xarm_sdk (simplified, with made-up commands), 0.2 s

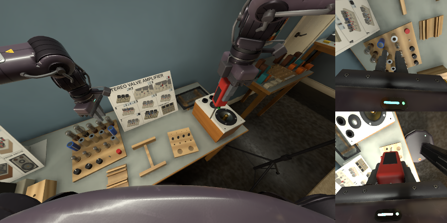R 428 -201 1234, 0 0 -100, -99 -10 0, 42. L 427 300 1091, 0 0 -100, -100 0 0, 18. Base. Head 0 52. Camera 132 -4 1508, 61 0 -79, 0 -100 0
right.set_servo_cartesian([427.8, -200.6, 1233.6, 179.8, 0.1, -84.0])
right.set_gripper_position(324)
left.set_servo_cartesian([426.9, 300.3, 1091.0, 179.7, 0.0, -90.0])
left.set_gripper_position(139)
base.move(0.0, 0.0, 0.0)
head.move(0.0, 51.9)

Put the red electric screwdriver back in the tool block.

right.set_servo_cartesian([428.1, -199.0, 1234.6, 179.8, 0.1, -84.0])
right.set_gripper_position(247)
left.set_servo_cartesian([427.2, 301.6, 1090.6, 179.8, 0.0, -90.0])
base.move(-10.3, 39.3, 2.8)
head.move(-0.2, 51.8)
